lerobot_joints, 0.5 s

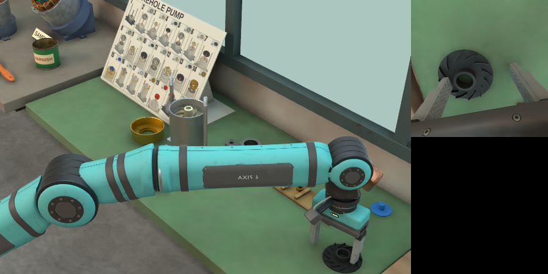R joints 37 50 37 0 92 -50, 890 -622 822, 0 0 -100, -23 97 0, 87. Camera 85 -1229 1779, 50 66 -57, 80 -60 0
{"j1.pos": 36.8, "j2.pos": 50.3, "j3.pos": 37.2, "j4.pos": -0.2, "j5.pos": 92.1, "j6.pos": -50.4, "grip.pos": 79}

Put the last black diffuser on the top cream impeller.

{"j1.pos": 36.8, "j2.pos": 50.5, "j3.pos": 36.9, "j4.pos": -0.1, "j5.pos": 92.4, "j6.pos": -50.4, "grip.pos": 23}
